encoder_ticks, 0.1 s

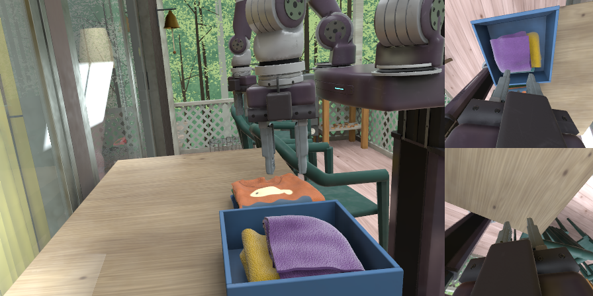R joints 17 26 14 127 0 13 -53, 340 -275 183, -1 0 -100, 58 -82 0, 35. L joints 33 21 31 95 -1 35 38, 371 394 207, -4 -1 -100, 94 -34 -3, 37. Torso joints 796. Base. Camera 498 886 373, -6 -96 -26, -99 8 -8
2244,2343,2209,3491,2048,2201,1450,35,2423,2288,2401,3128,2032,2447,2484,37,796,0,0,2048

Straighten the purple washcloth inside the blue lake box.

2244,2343,2209,3490,2048,2201,1451,35,2418,2301,2400,3114,2035,2445,2584,37,796,0,0,2048
